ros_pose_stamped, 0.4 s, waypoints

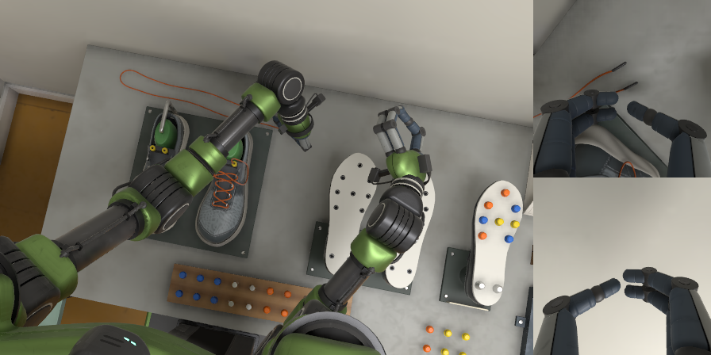R 521 -311 346, 95 31 -6, -19 72 67, 3, tips 0 -11 130, 12 10 131, -12 10 131. L 507 -113 40, 1 9 -100, -67 -74 -7, 11, tips 0 15 129, 12 -13 131, -12 -14 131. Base. Camera 203 -137 1452, 13 4 -99, 19 -98 -1
right_pose: {position: {x: 0.5209, y: -0.3112, z: 0.3464}, orientation: {x: 0.152, y: 0.712, z: 0.343, w: 0.594}}
right_gripper: {position: 0.0033}
right_thumb: {thumb_x: 0.0000, thumb_y: -0.0108, thumb_z: 0.1295}
right_index: {index_x: 0.0115, index_y: 0.0096, index_z: 0.1308}
right_middle: {middle_x: -0.0115, middle_y: 0.0096, middle_z: 0.1311}
left_pose: {position: {x: 0.5072, y: -0.1126, z: 0.0399}, orientation: {x: -0.931, y: 0.361, z: 0.012, w: 0.044}}
left_gripper: {position: 0.0111}
left_thumb: {thumb_x: 0.0000, thumb_y: 0.0148, thumb_z: 0.1294}
left_index: {index_x: 0.0115, index_y: -0.0132, index_z: 0.1305}
left_middle: {middle_x: -0.0115, middle_y: -0.0136, middle_z: 0.1309}
base: {forward: 0.0000, left: 0.0000, turn_left: 0.000}

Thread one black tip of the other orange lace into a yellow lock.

right_pose: {position: {x: 0.5209, y: -0.3111, z: 0.3464}, orientation: {x: 0.152, y: 0.712, z: 0.343, w: 0.594}}
right_gripper: {position: 0.0030}
right_thumb: {thumb_x: 0.0000, thumb_y: -0.0108, thumb_z: 0.1300}
right_index: {index_x: 0.0115, index_y: 0.0095, index_z: 0.1309}
right_middle: {middle_x: -0.0115, middle_y: 0.0096, middle_z: 0.1312}
left_pose: {position: {x: 0.5061, y: -0.1108, z: 0.0008}, orientation: {x: -0.935, y: 0.352, z: 0.010, w: 0.039}}
left_thumb: {thumb_x: 0.0000, thumb_y: 0.0149, thumb_z: 0.1294}
left_index: {index_x: 0.0115, index_y: -0.0133, index_z: 0.1305}
left_middle: {middle_x: -0.0115, middle_y: -0.0137, middle_z: 0.1308}
